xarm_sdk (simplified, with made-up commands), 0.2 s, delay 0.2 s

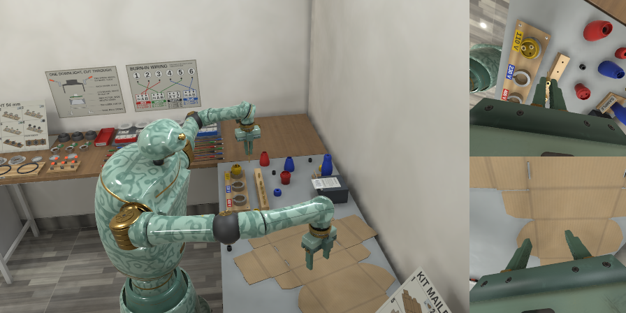R 682 -117 110, 0 0 -100, 68 73 0, 66. L 350 493 161, 1 0 -100, 91 42 1, 9. Base. Camera 658 -1069 1045, -20 84 -49, 98 20 -6
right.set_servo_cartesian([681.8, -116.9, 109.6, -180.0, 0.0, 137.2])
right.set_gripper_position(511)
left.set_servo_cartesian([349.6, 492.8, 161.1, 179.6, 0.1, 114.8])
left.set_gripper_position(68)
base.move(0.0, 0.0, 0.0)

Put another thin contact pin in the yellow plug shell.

right.set_servo_cartesian([681.7, -116.8, 109.8, -180.0, 0.0, 137.2])
left.set_servo_cartesian([291.7, 493.5, 141.9, 180.3, 0.0, 137.3])
left.set_gripper_position(0)
base.move(0.1, -0.2, 0.0)
